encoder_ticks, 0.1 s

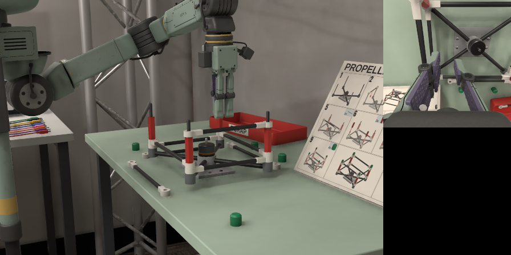R joints 8 111 78 87 -110 -102 94, 529 -432 171, 0 0 -100, 23 97 0, 24. Torso joints 578. Base. Camera -239 -1395 389, 57 80 -21, 81 -58 -3
2139,3308,2940,3038,792,890,3116,24,578,0,0,2048

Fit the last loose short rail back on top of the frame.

2031,3284,2919,3147,791,904,3116,24,578,0,0,2048
